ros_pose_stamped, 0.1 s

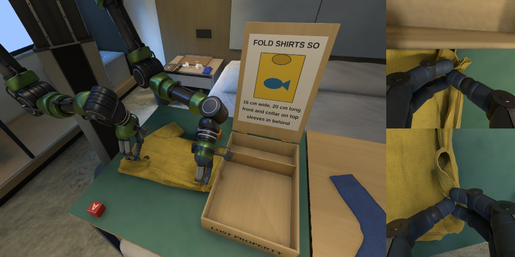R 482 125 89, 26 -8 -96, 66 -71 23, 0, tips 0 -4 141, 12 7 145, -12 7 145. L 663 297 50, 21 -23 -95, 65 -70 31, 0, tips 0 3 142, 12 -6 145, -12 -8 145. Base. Camera 996 148 607, -69 28 -66, 43 90 -7
right_pose: {position: {x: 0.4825, y: 0.1253, z: 0.0893}, orientation: {x: 0.920, y: 0.369, z: 0.105, w: 0.085}}
right_gripper: {position: 0.0000}
right_thumb: {thumb_x: 0.0000, thumb_y: -0.0036, thumb_z: 0.1413}
right_index: {index_x: 0.0115, index_y: 0.0070, index_z: 0.1446}
right_middle: {middle_x: -0.0115, middle_y: 0.0073, middle_z: 0.1451}
left_pose: {position: {x: 0.6626, y: 0.2969, z: 0.0496}, orientation: {x: 0.919, y: 0.361, z: 0.058, w: 0.146}}
left_gripper: {position: 0.0000}
left_thumb: {thumb_x: 0.0000, thumb_y: 0.0035, thumb_z: 0.1415}
left_index: {index_x: 0.0115, index_y: -0.0057, index_z: 0.1446}
left_middle: {middle_x: -0.0115, middle_y: -0.0075, middle_z: 0.1452}
base: {forward: 0.0000, left: 0.0000, turn_left: 0.000}

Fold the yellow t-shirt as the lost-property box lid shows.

right_pose: {position: {x: 0.4697, y: 0.1395, z: 0.0815}, orientation: {x: 0.918, y: 0.366, z: 0.108, w: 0.110}}
right_thumb: {thumb_x: 0.0000, thumb_y: 0.0091, thumb_z: 0.1348}
right_index: {index_x: 0.0115, index_y: -0.0055, index_z: 0.1388}
right_middle: {middle_x: -0.0115, middle_y: -0.0057, middle_z: 0.1387}
left_pose: {position: {x: 0.6620, y: 0.2986, z: 0.0471}, orientation: {x: 0.914, y: 0.360, z: 0.068, w: 0.174}}
left_thumb: {thumb_x: 0.0000, thumb_y: -0.0102, thumb_z: 0.1343}
left_index: {index_x: 0.0115, index_y: 0.0069, index_z: 0.1385}
left_middle: {middle_x: -0.0115, middle_y: 0.0066, middle_z: 0.1382}
